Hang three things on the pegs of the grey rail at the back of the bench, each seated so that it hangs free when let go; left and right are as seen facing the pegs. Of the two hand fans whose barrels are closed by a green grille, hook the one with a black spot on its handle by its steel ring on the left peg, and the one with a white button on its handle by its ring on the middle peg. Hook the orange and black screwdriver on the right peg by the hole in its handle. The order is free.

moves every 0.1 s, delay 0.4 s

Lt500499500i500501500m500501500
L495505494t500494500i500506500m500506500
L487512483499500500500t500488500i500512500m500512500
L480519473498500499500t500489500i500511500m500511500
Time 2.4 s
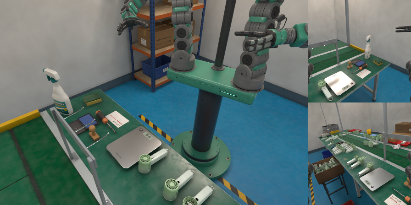C538 R473586518518507402402511483126t500425646i512574647m488574647e505544612 L588573439400507505506504600126t500575645i512426647m488426647e672529483

L475524466496499498500t500490500i500511500m500511500
L472529461492499496500t500493500i500511500m500511500
L470532459489498495500t500495500i500511500m500511500e494520448
L470534458484498492500t500495500i500511500m500511500e488517454
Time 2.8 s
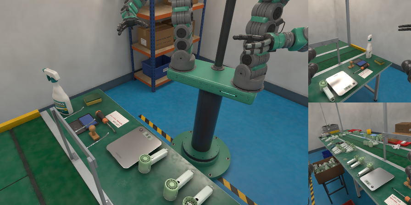C538 R473586518518507402402511483126t500425646i512574647m488574647e505544612 L583578432400507506506505600110t500564646i512437647m488437647e675534472

L471535459480499490500t500494500i500511500m500511500e485516459
L471535461476500488500t500492500i500511500m500511500e480513464
L472536462473500487500t500491500i500511500m500511500e476510469
L474537463470502486500t500491500i500512500m500512500
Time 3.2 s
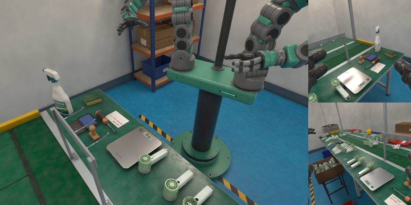C538 R473586518518507402402511483126t500425646i512574647m488574647e505544612 L570592415401514505508521598089t500557646i512450647m488450647e673543448

L475538466469504484500t500491500i500512500m500512500
L476538467469506483500t500492500i500505500m500505500
L478539469469508482500t500491500i500505500m500505500
L479540471469510480500t500489500
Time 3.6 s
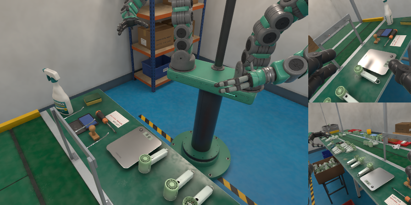C538 R473586518518507402402511483126t500425646i512574647m488574647e505544612 L560606400405530501516549585069t500548646i512461647m488461647e666547435

L481539473468513479500t500497499i500505499m500505499
L482539475468516479500t500487497i500512497m500512497
L484539479470518477500t500496500i500500499m500500499
L486537480471520476500t500491498i500504499m500504499
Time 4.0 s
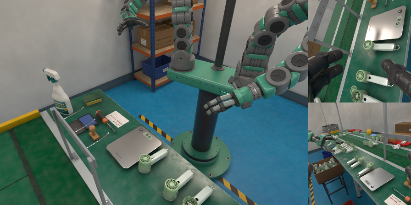C538 R473586518518507402402511483126t500425646i512574647m488574647e505544612 L550624387414551495541575553050t500538646i512470647m488470647e651549423

L487536483472523475500t500502501i500494501m500494501
L488536486474525474500
L490534488476527473500
L491529489479527474500
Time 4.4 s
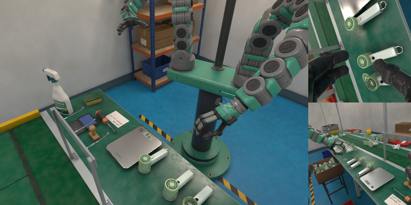C538 R473586518518507402402511483126t500425646i512574647m488574647e505544612 L543641376431572488572569503035t500528645i512476645m488476645e630549416

L492527491483526475500e435508512
L493526493487521479500
L493524494491515485500
L495518496495509492500
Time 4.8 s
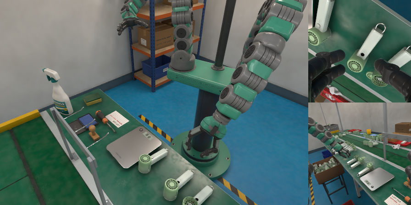C538 R473586518518507402402511483126t500425646i512574647m488574647e505544612 L538658370458589481581527447040t500530645i512472646m488472646e596550416

L499508499498504497500
hold
hold
L499501499
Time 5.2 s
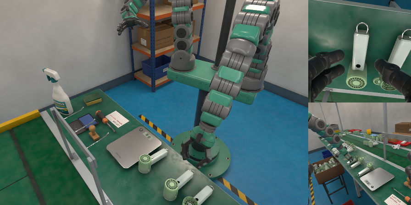C538 R473586518518507402402511483126t500425646i512574647m488574647e505544612 L536668367473594477569502427041t500530645i512472646m488472646e581555418

L497509496
L494517493
L492523492500500499500
L491525492
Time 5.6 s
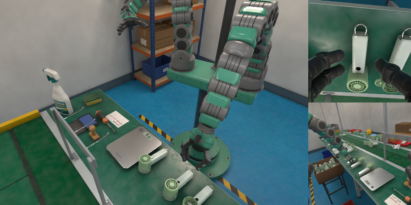C538 R473586518518507402402511483126t500425646i512574647m488574647e505544612 L536669367474594476568500426041t500530645i512472646m488472646e579556418

L492524493
L493519493
L495514495
L497511497
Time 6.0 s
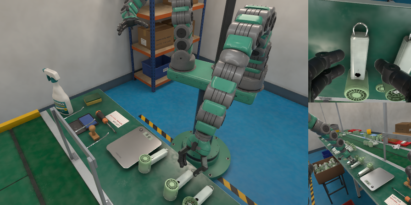C538 R473586518518507402402511483126t500425646i512574647m488574647e505544612 L533677364475594477567500426041t500530645i512472646m488472646e576562415

L499507499
hold
hold
hold
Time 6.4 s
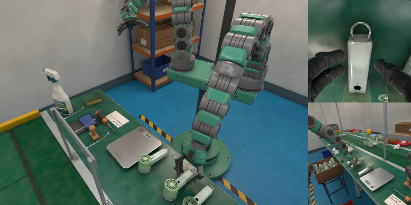C538 R473586518518507402402511483126t500425646i512574647m488574647e505544612 L530684362475594477568500426041t500530645i512472646m488472646e572569411

Lt500495500i500504500m500504500
hold
Lt500495500i500504500m500504500
Lt500495500i500504500m500504500
Lt500495500i500504500m500504500
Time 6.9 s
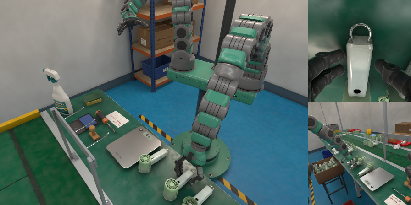C538 R473586518518507402402511483126t500425646i512574647m488574647e505544612 L530685362475594477568500426040t500530645i512472646m488472646e572571410

Lt500495500i500504500m500504500
Lt500495499
Lt500484494i500511497m500511497
Lt500473487i500520492m500520492
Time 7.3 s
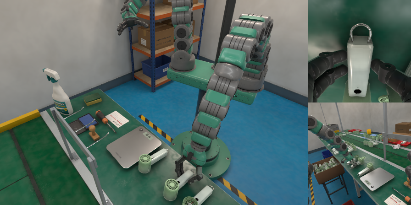C538 R473586518518507402402511483126t500425646i512574647m488574647e505544612 L530685362475594477568500426028t500523646i512477646m488477646e572571410

Lt500471485i500523491m500523491
L500495500t500471485i500524490m500524490
L500487500i500524491m500524491
L500479499
L500472499
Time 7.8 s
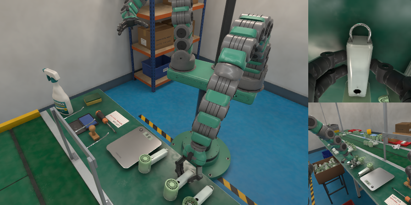C538 R473586518518507402402511483126t500425646i512574647m488574647e505544612 L530685362475594477568500426025t500520645i512478646m488478646e572571410

L500469500
L500470501
L500477500
hold
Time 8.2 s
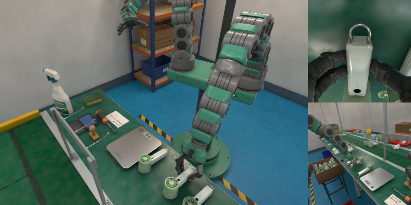C538 R473586518518507402402511483126t500425646i512574647m488574647e505544612 L530679362475594476567500426024t500520645i512478646m488478646e573565413

L500499500
hold
hold
L497487502496492501500
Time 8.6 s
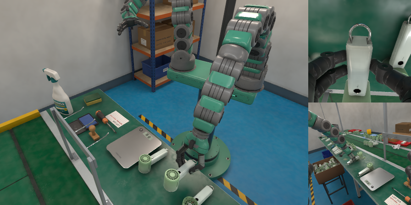C538 R473586518518507402402511483126t500425646i512574647m488574647e505544612 L530668362475594476568500426024t500520645i512478646m488478646e575559415

L494475503492483502500
L492474504490476505500
L490478505490471508500
L489481505491469511500
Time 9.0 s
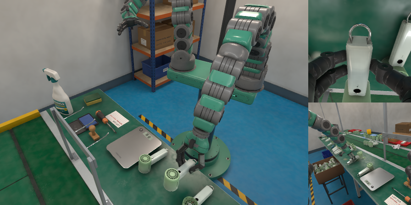C538 R473586517518507402402511483126t500425646i512574647m488574647e505544612 L530666362476593473571499430024t500520645i512478646m488478646e573557418

L487483505493468514500
L487484505494468516500
L485484506494468520500
L482483506494468523500
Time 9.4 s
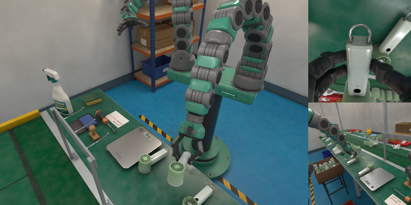C538 R473586518518507402402511483126t500425646i512574647m488574647e505544612 L526657363480587454591499459024t500520645i512478646m488478646e565554434

L482484506496470525500
L483486506497473525500
L483487505497476524500
L482488506498477525500
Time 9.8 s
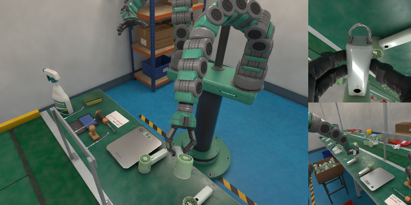C538 R473586518518507402402511483126t500425646i512574647m488574647e505544612 L520649365485577438597523505024t500520645i512478646m488478646e555561454

L482488506499477528500
L480487505500477530500
L478487505501478532500
L477488505502479533500
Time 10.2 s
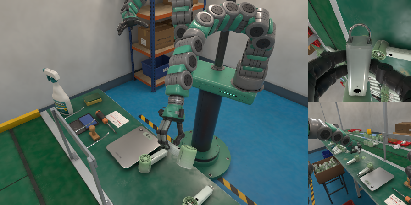C538 R473586518518507402402511483126t500425646i512574647m488574647e505544612 L512643368484568428569559541024t500520645i512478646m488478646e551570469

L476488506504480536500e496497505
L474488506506481539500e496495504
L474489504508482542500e497495501
L474491503510483543500e498497499
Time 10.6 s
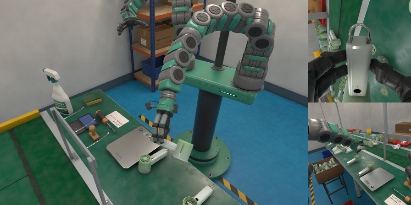C538 R473586518518507402402511483126t500425646i512574647m488574647e505544612 L504638370480561424526578557024t500520645i512478646m488478646e550570472

L473492502513487544500e499497496
L473493501515490545500t500472486m500524490
L475492498514496539500
L478494495510503528500e503486470
